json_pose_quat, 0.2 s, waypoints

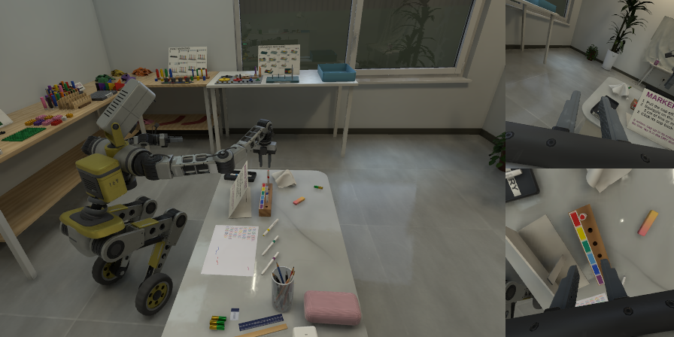R 494 -507 214, 0 0 -100, 33 -94 0, 33. L 483 72 244, 74 -66 -13, -64 -75 13, 28. Base. Camera -634 -1170 919, 73 48 -49, 53 -85 -4
{"right": {"position": [0.494, -0.507, 0.214], "rotation": [0.002, 0.986, 0.166, 0.001], "gripper": 0.033}, "left": {"position": [0.483, 0.072, 0.244], "rotation": [0.272, 0.719, -0.221, 0.600], "gripper": 0.028}, "base": [0.000, 0.000, 0.000]}

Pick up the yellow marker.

{"right": {"position": [0.494, -0.508, 0.214]}, "base": [0.000, 0.000, -0.114]}
